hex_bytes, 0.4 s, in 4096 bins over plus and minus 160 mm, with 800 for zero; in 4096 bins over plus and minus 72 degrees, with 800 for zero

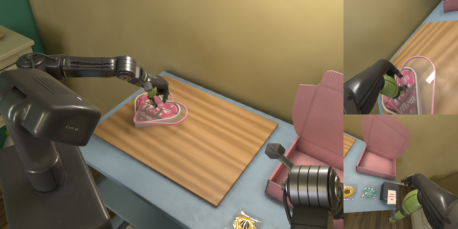R 292 614 373, 0 100 1, 88 -1 47, 96, tips 15 -12 123, 21 106 124, 4 106 125, -13 107 122, -28 104 102. L -55 801 980, 5 100 3, -81 5 -58, 12, tips 15 -28 124, 15 -64 126, 7 -45 63, -10 -42 56, -22 -42 51. Base. Camera 903, -1 66 75, 100 1 0

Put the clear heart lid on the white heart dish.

8058028008008008000008008008008008008008008008008008008008008008005907E088D8197E9652FFF800800800800800800800800800800800800800800800800800800
